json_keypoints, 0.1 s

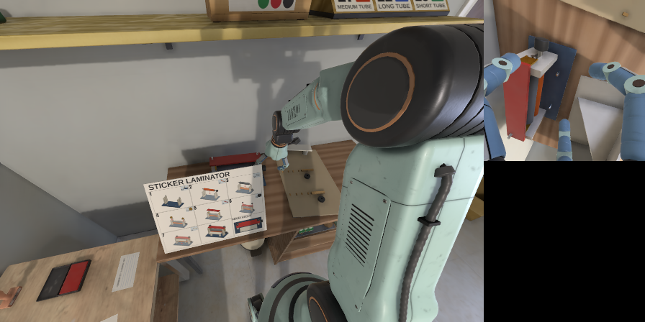R 484 -70 195, 23 -4 -97, -89 39 -23, 106, tips 0 -64 146, 36 21 147, -67 39 147. Base. Camera 46 188 715, 67 -19 -72, -27 -96 0
{"arm": {"points": [455.9, -65.1, 311.6, 539.8, -94.5, 209.4, 427.6, -45.4, 180.6], "thumb": [0.0, -64.1, 146.3], "index": [35.6, 20.7, 146.8], "middle": [-66.8, 38.8, 146.8]}, "base": [0.0, 0.0, 0.000]}

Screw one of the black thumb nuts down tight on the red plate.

{"arm": {"points": [421.0, -108.6, 302.2, 498.9, -147.2, 200.5, 401.2, -86.6, 171.6], "thumb": [0.0, -64.4, 146.2], "index": [24.6, 14.7, 146.8], "middle": [-66.8, 38.7, 146.9]}, "base": [-0.2, -0.1, 0.000]}
